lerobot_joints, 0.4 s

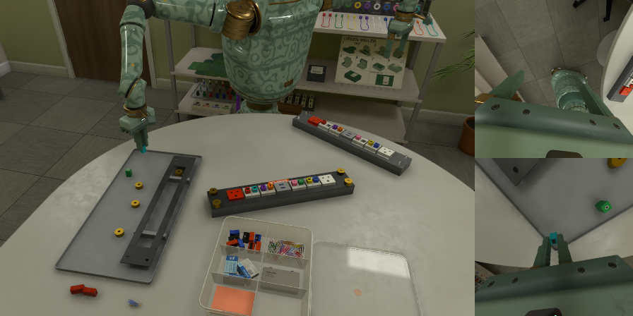R joints 78 131 -112 100 -95 58 -67, 70 -655 54, -1 0 -100, 22 -97 -1, 14. L joints 106 65 -83 120 139 -122 97, 434 293 234, 0 0 -100, 0 -100 0, 110. Torso joints 254. Base. Camera 1010 -1127 763, -57 56 -61, 69 72 1
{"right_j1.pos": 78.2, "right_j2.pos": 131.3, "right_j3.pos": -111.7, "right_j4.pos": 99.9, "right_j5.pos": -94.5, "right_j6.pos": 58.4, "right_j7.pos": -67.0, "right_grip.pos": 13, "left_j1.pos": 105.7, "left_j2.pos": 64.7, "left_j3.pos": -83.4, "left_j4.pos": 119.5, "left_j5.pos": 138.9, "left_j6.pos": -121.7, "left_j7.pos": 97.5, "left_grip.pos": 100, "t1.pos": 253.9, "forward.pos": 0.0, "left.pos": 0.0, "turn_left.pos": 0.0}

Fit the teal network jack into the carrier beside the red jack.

{"right_j1.pos": 71.9, "right_j2.pos": 127.5, "right_j3.pos": -95.4, "right_j4.pos": 103.0, "right_j5.pos": -96.5, "right_j6.pos": 69.0, "right_j7.pos": -60.2, "right_grip.pos": 7, "left_j1.pos": 106.0, "left_j2.pos": 64.6, "left_j3.pos": -83.4, "left_j4.pos": 119.5, "left_j5.pos": 139.3, "left_j6.pos": -122.0, "left_j7.pos": 97.6, "left_grip.pos": 100, "t1.pos": 252.3, "forward.pos": 0.0, "left.pos": 0.1, "turn_left.pos": 0.0}
